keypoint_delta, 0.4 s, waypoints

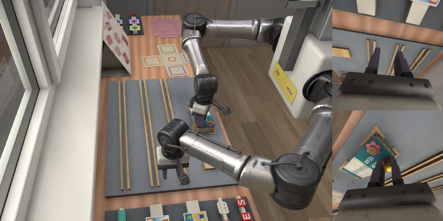R 164 812 865, 0 100 0, -38 0 -92, 19. L 41 779 578, 0 100 0, -99 0 -13, 35. Base. Camera 894, 2 66 75, 100 -3 0

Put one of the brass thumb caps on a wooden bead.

R500502500497499492503499509 L500500500 B500500500
